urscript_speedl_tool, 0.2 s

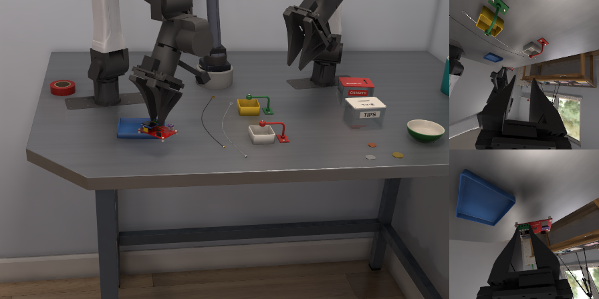R -112 549 1179, -28 88 -39, 82 0 -58, 19. L 188 463 1324, -55 66 -50, 67 -1 -74, 32. Camera 611, 2 46 89, 100 -5 0

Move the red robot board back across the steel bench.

speedl(in_tool([-0.080, -0.110, 0.025, -0.29, -0.05, -0.58]), a=5) # right
rq_move(207) # right
speedl(in_tool([0.000, 0.000, 0.000, 0.00, 0.00, 0.00]), a=5) # left
rq_move(146) # left
